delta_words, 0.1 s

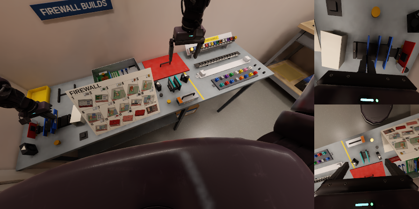R 123 331 441, 0 100 0, -99 0 -17, 110. L -611 589 241, 0 100 0, -93 0 -38, 3. Base. Camera 670, 0 87 49, 100 0 0

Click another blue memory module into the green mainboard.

R right 0 tipaway 0 L up 41 cw 1 close 3 B500500500
